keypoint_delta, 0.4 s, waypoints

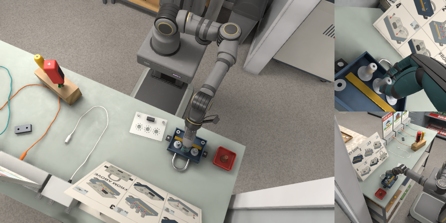R 168 944 241, 1 100 -6, -39 -5 -92, 8, tips 12 27 105, 18 51 106, 3 45 105. Base. Camera 990, 9 92 38, 100 -9 0

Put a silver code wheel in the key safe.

R500500498503501512497501497t500496500i499504500m500505500 B500500500
